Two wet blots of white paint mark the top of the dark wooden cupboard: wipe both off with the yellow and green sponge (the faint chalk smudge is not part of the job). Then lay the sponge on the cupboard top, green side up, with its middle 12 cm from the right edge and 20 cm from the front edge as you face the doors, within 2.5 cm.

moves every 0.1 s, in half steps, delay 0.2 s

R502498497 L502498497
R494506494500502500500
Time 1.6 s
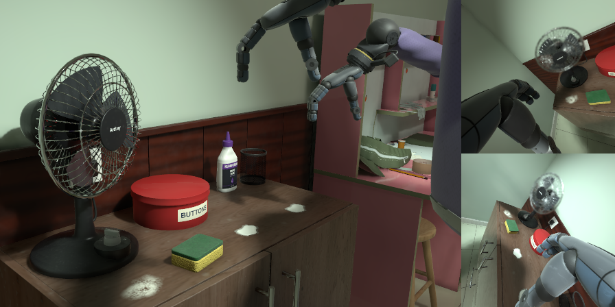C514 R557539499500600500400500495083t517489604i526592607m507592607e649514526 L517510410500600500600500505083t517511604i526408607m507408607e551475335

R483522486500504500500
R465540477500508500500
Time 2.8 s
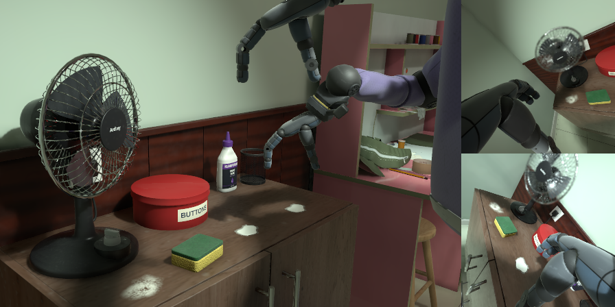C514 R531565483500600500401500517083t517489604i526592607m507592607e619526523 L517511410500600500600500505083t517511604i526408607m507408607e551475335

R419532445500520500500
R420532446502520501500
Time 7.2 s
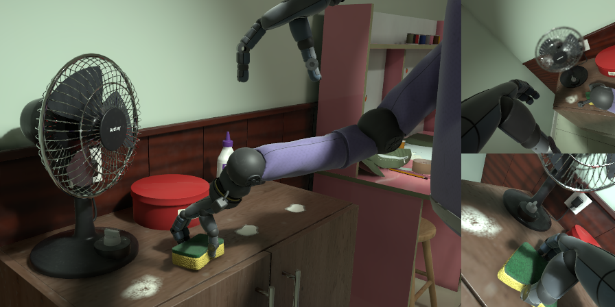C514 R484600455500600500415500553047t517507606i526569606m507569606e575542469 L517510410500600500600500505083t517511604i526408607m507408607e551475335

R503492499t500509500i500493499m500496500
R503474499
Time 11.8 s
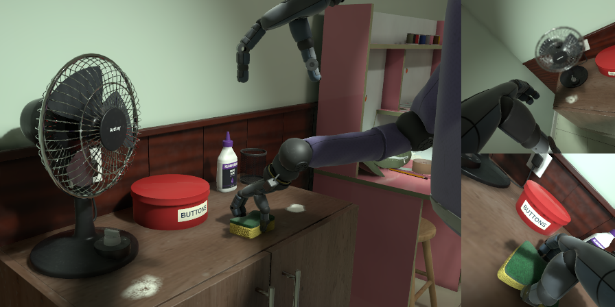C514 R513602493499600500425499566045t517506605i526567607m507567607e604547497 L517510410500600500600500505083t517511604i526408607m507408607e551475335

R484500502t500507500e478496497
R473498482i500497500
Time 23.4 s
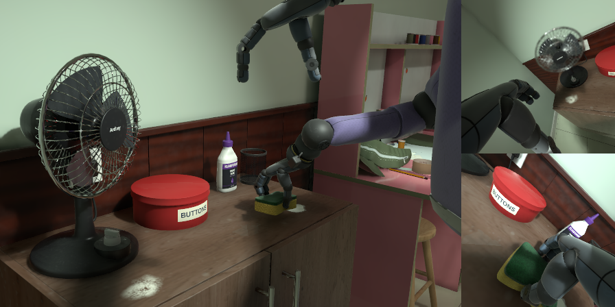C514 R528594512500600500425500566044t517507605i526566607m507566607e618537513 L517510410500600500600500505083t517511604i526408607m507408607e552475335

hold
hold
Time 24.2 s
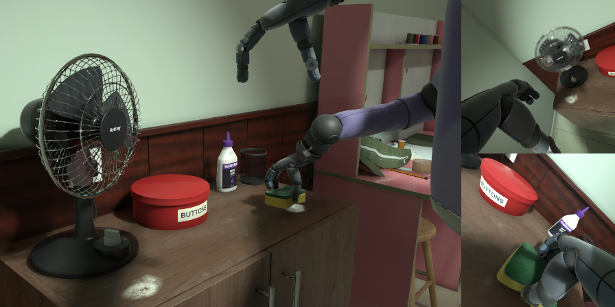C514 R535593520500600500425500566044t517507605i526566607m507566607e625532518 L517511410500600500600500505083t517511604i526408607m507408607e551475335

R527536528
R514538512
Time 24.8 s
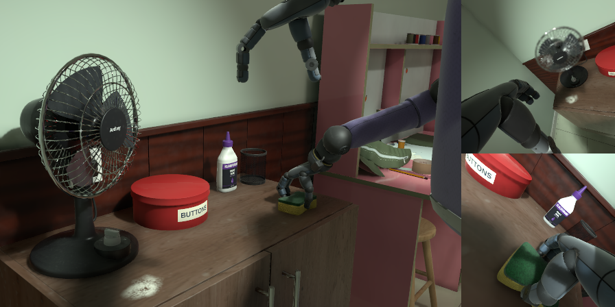C514 R543602529500600500425500566044t517507605i526566607m507566607e632529520 L517510410500600500600500505083t517511604i526408607m507408607e551475335

R497502491
R498500489
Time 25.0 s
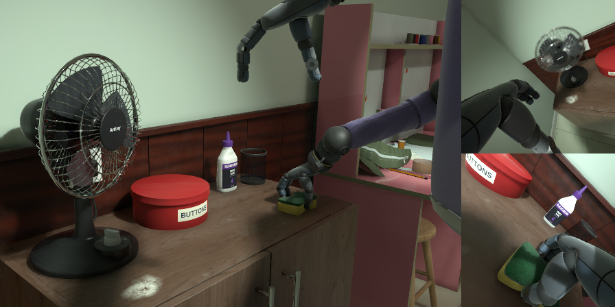C514 R543602529500600500425500566044t517507605i526566607m507566607e631529520 L517510410500600500600500505083t517511604i526408607m507408607e551475335

R502500489
R509500497
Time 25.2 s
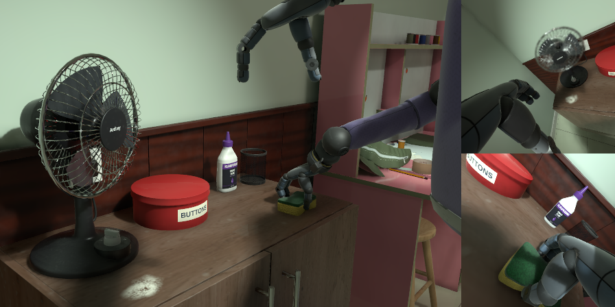C514 R542602528500600500425500566044t516507605i526566607m507566607e631530520 L517510410500600500600500505083t517511604i526408607m507408607e551475335

R517500504
R521500512
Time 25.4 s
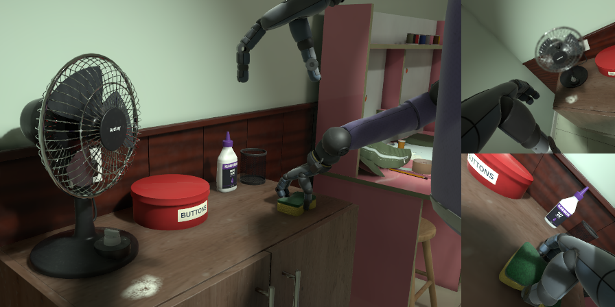C514 R542602528500600500425499566044t516507605i526566607m507566607e631530519 L517511410500600500600500505083t517511604i526408607m507408607e551475335

R524500518
R517500521
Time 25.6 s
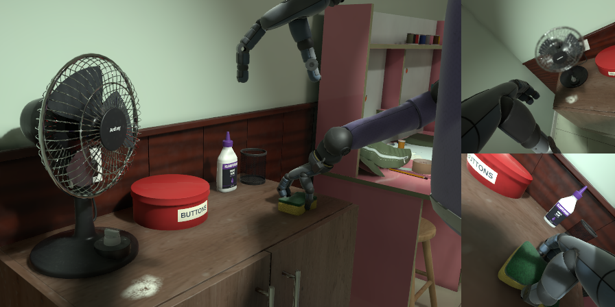C514 R544602529499600500425499566044t517507605i526566607m507566607e632529520 L517511410500600500600500505083t517511604i526408607m507408607e551475335

R509500518501502498500t500507500
R497500505
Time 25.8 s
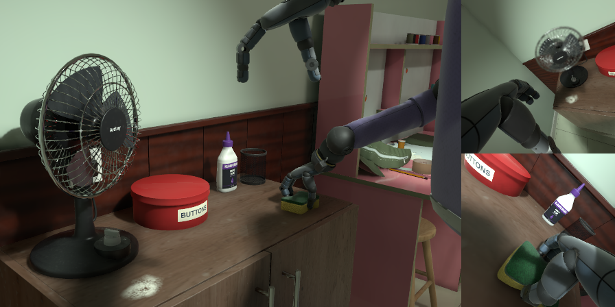C514 R546602531499600500425500566044t517507605i526566607m507566607e633528521 L517510410500600500600500505083t517511604i526408607m507408607e551475335

R486500493
R476500479
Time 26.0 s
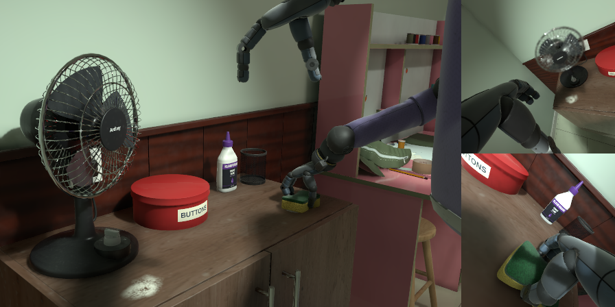C514 R546602532500600500425500566044t517507605i526566606m507566606e634527521 L517510410500600500600500505083t517511604i526408607m507408607e552475335

R469498467t500506500
R472498459
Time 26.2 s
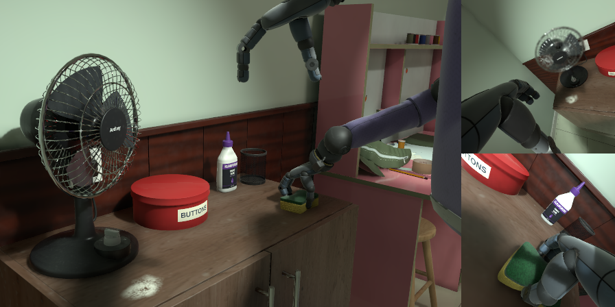C514 R543602531500600501425500566043t516507605i526566606m507566606e631529520 L517510410500600500600500505083t517511604i526408607m507408607e551475335

R482498459t501505500i500498500
R498500470
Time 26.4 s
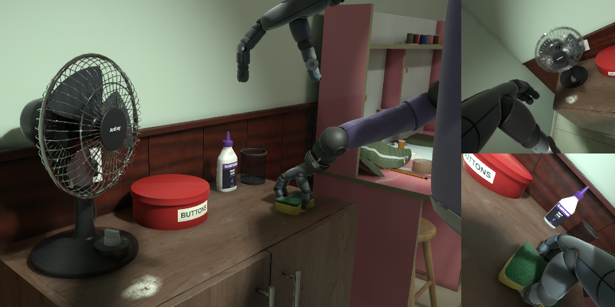C514 R540602528500600501425500566043t516507605i526566606m507566606e630531519 L517510410500600500600500505083t517511604i526408607m507408607e551475335

R514500486e508496503
R533500508
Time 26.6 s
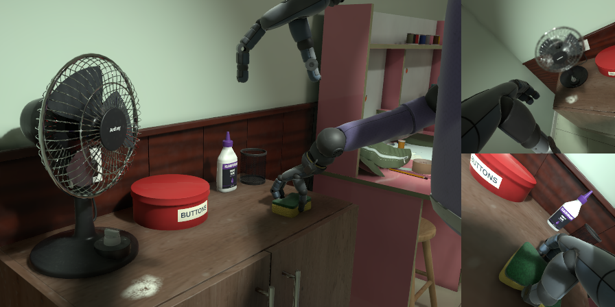C514 R538602524500600501425500566044t516507605i526566607m507566607e628533518 L517511410500600500600500505083t517511604i526408607m507408607e551475335

R547500527t500506500i500496499
R552500545t500507500i500495499
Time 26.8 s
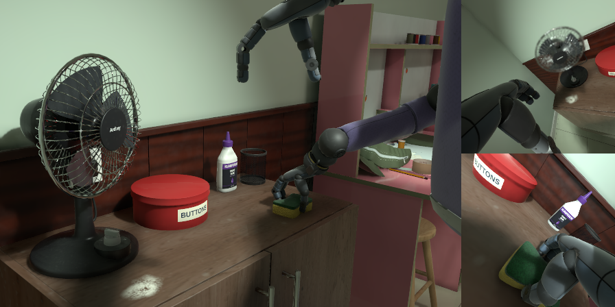C514 R540602524500600501425499566045t517507605i526567607m507567607e629532518 L517511410500600500600500505083t517511604i526408607m507408607e551475335

R545500555
R530500549
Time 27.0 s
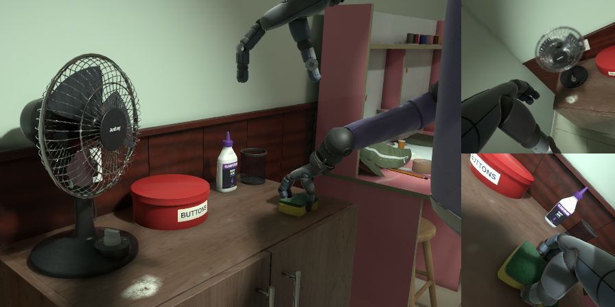C514 R545602527500600500425499566044t517507605i526567607m507567607e632530520 L517510410500600500600500505083t517511604i526408607m507408607e551475335

R510500536
R484500509
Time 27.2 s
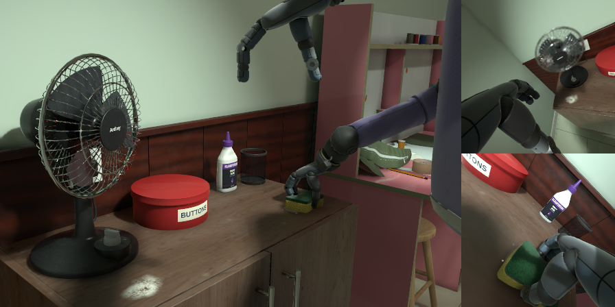C514 R549602533500600500425500566044t517507605i526566607m507566607e635526522 L517510410500600500600500505083t517511604i526408607m507408607e551475335

R462500482t500506500i500497500
R449500454t500505500i500498500
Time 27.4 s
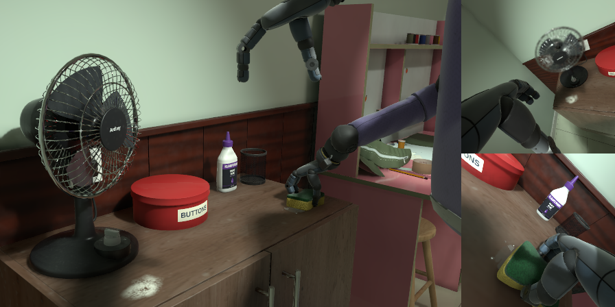C514 R549602536500600500425500566043t517507605i526566606m507566606e636525523 L517510410500600500600500505083t517511604i526408607m507408607e552475335

R446498437
R457498435
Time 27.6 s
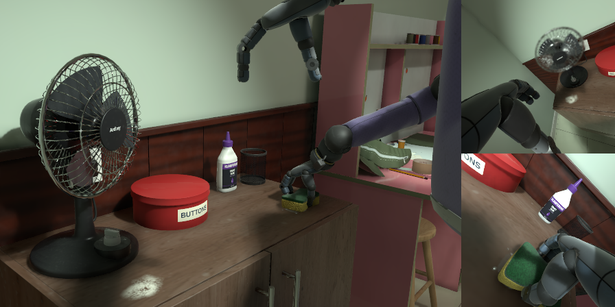C514 R544602534500600501425500566043t516507605i526566607m507566607e632527522 L517510410500600500600500505083t517511604i526408607m507408607e551475335

R477498441e478522483
R501500462i500498500m500498500e497508493
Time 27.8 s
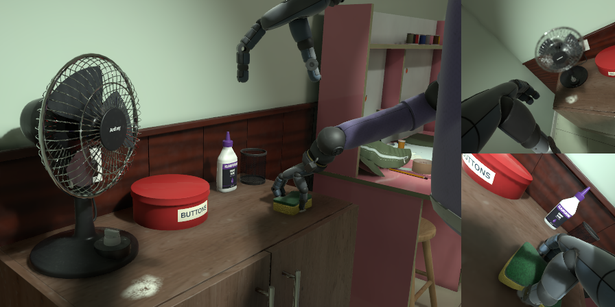C514 R538602527500600501425500567044t516506605i526566607m507566607e628531519 L517511410500600500600500505083t517511604i526408607m507408607e551475335

R525500488t501504501
R545500516t501505500
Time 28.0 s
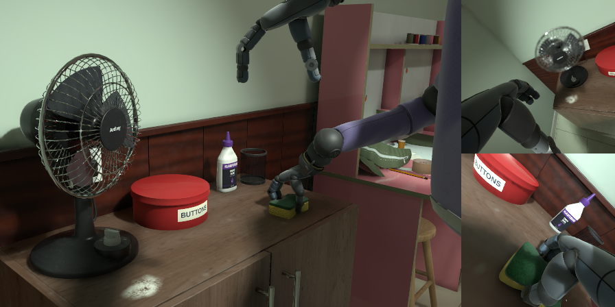C514 R536602522500600501425499566044t516507605i526566607m507566607e626533517 L517511410500600500600500505083t517511604i526408607m507408607e551475335

R560500540t500507500i500496499
R559500556t500511500i500493499m500495499
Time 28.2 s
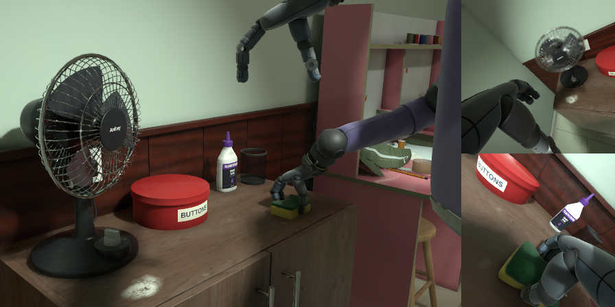C514 R541602523499600501425499566046t517506606i526567607m507567607e630532519 L517510410500600500600500505083t517511604i526408607m507408607e551475335

R550500562t500512499i500492498
R529502551
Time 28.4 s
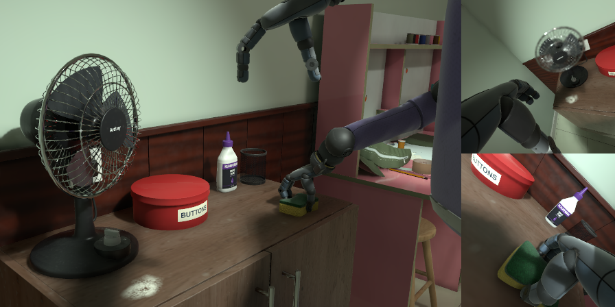C514 R545602527500600500425499566045t517507606i526567607m507567607e632530520 L517510410500600500600500505083t517511604i526408607m507408607e551475335

R507500533t500508500i500495499
R481500507t499505500i500497500m500498500
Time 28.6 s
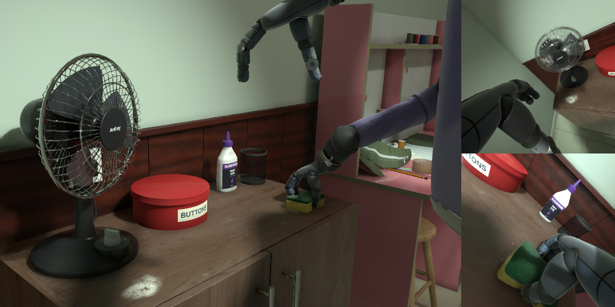C514 R550602534500600500425500566040t518509606i526565606m507565607e636526522 L517510410500600500600500505083t517511604i526408607m507408607e551475335

R460498480t499504500m500499500
R448498455i500498500
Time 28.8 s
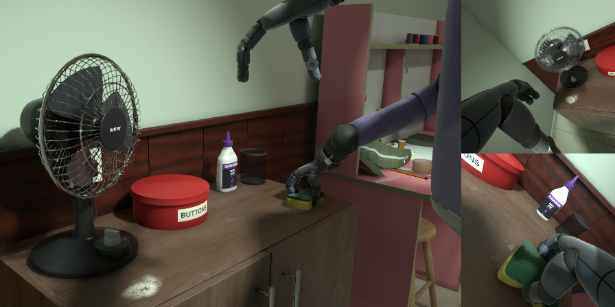C514 R549602536500600500425500566040t518509606i526564606m507564606e636524523 L517510410500600500600500505083t517511604i526408607m507408607e552475335

R448500438t501504500i500498500
R460498434m500499500
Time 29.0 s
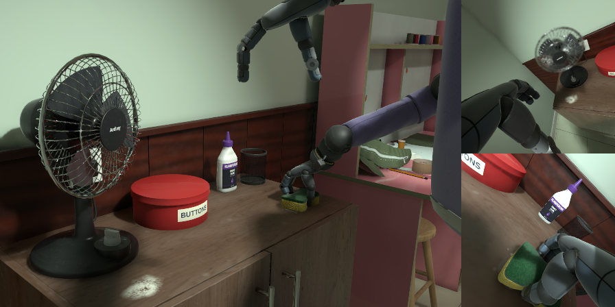C514 R544602534500600501425500566042t516508605i526565607m507565607e632526522 L517510410500600500600500505083t517511604i526408607m507408607e551475335

R477498441i500498500e477524480
R501500462
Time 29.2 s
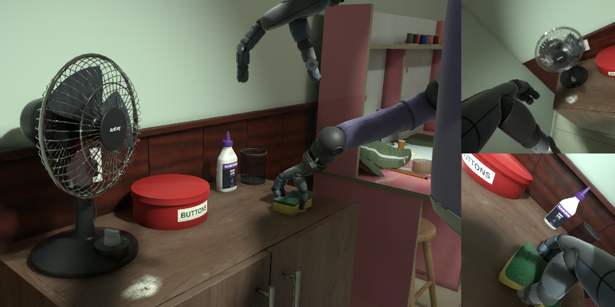C514 R538602526500600501425500566043t516507605i526566607m507566607e627532518 L517511410500600500600500505083t517511604i526408607m507408607e551475335

R523500487t501504500
R545500516
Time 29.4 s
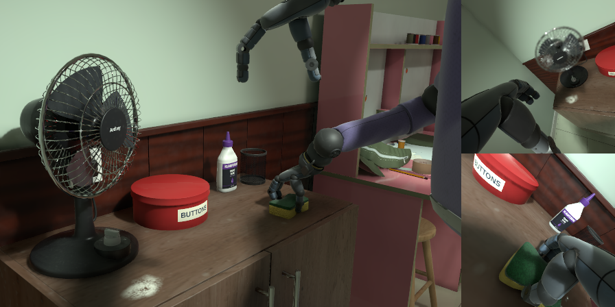C514 R536602522500600501425499566044t516507605i526566607m507566607e626533518 L517510410500600500600500505083t517511604i526408607m507408607e551475335

R560500540
R559500556
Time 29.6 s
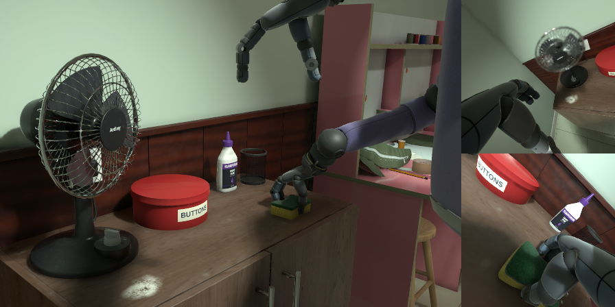C514 R539602522500600501425499566044t517507605i526567607m507567607e627533518 L517511410500600500600500505083t517511604i526408607m507408607e551475335

R548500561t500507500i500496499
R529502551m500497499
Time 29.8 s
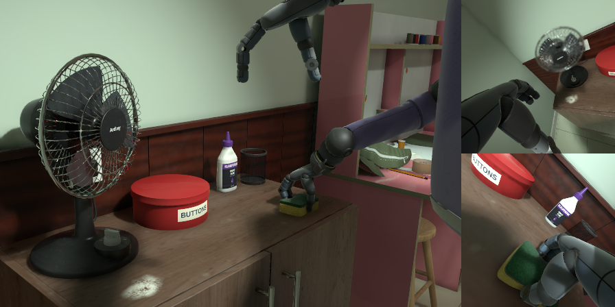C514 R545602527500600500425499566045t517506605i526567607m507567607e632529520 L517510410500600500600500505083t517511604i526408607m507408607e551475335

R507500533t499508500i500495499
R481500507
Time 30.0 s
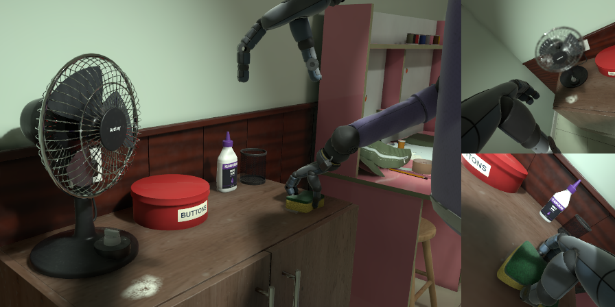C514 R550602534500600500425500566045t517506605i526566607m507566607e635525522 L517510410500600500600500505083t517511604i526408607m507408607e552475335

R462500482m500497500e465516495
R450498457m500498500
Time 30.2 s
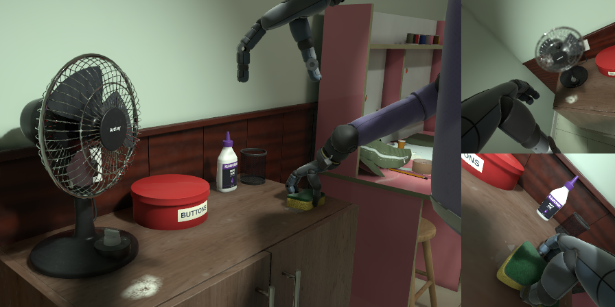C514 R549602536500600500425500566044t517506605i526566606m507566606e635524523 L517510410500600500600500505083t517511604i526408607m507408607e552475335

R448498438i500497500
R458498433t501506500
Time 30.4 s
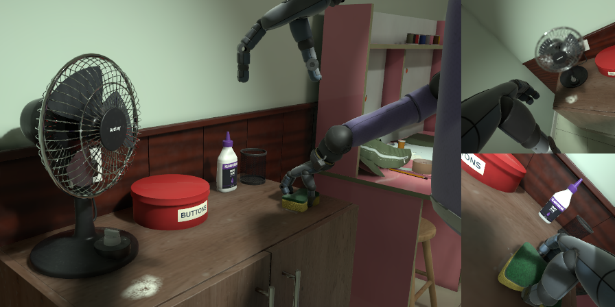C514 R544602534500600501425500566043t515506605i526565606m507565606e632525523 L517511410500600500600500505083t517511604i526408607m507408607e551475336

R474498442i500498500
R500500464t501505500m500498500
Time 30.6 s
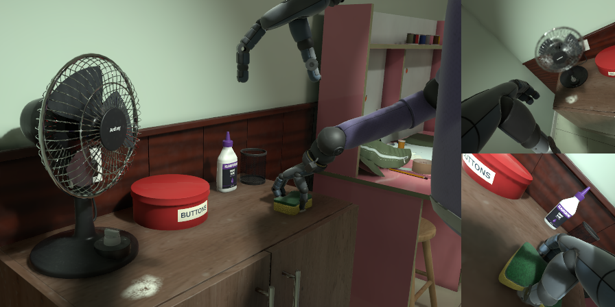C514 R539602527500600501425500566043t515507605i526566607m507566607e628529521 L517511410500600500600500505083t517511604i526408607m507408607e551475335

R525500488
R548500515
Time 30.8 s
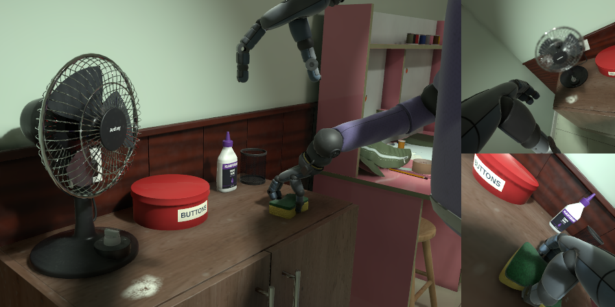C514 R536602522500600501425499566044t515507605i526566607m507566607e625533518 L517510410500600500600500505083t517511604i526408607m507408607e551475335

R558500539
R559500556
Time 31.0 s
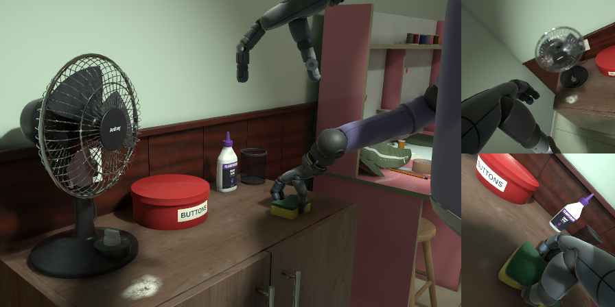C514 R539602522500600501425499566044t516507605i526567607m507567607e627533518 L517510410500600500600500505083t517511604i526408607m507408607e551475335

R547496563e524456528
R515476561t500505500e498454532
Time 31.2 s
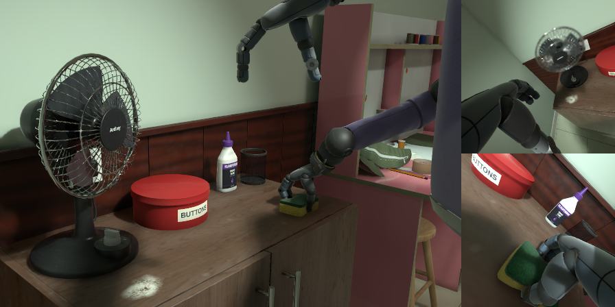C514 R545602527500600500425499566044t517506605i526567607m507567607e632529520 L517510410500600500600500505083t517511604i526408607m507408607e551475335

R479456553
R444456544
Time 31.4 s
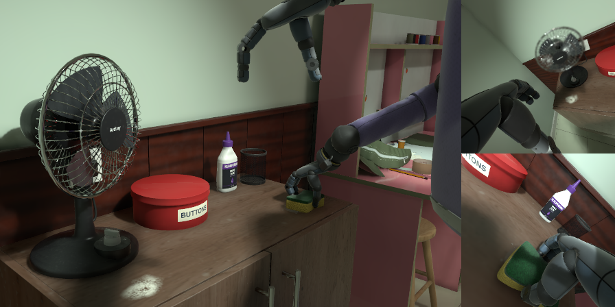C514 R549601534500600500425500566045t517506605i526567607m507567607e635524523 L517510410500600500600500505083t517511604i526408607m507408607e551475335

R428468539t500506500
R435478529i500496499
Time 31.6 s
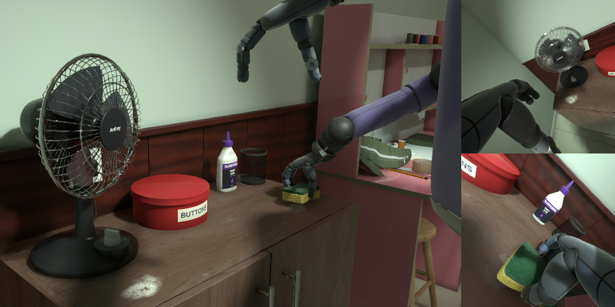C514 R545596540500600500425500566045t517506605i526567607m507567607e633520527 L517510411500600500600500505083t517511604i526408607m507408607e551475335

R453486519
R477492509
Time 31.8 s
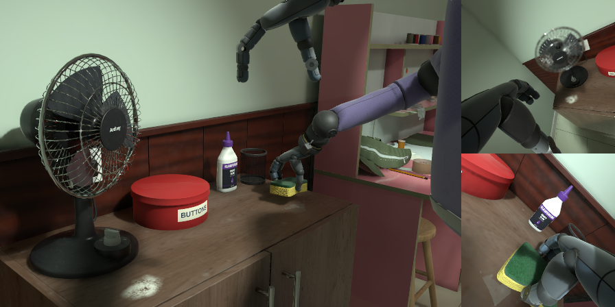C514 R537594544500600500425500566045t517506605i526567607m507567607e626519528 L517511410500600500600500505083t517511604i526408607m507408607e551475335

hold
hold
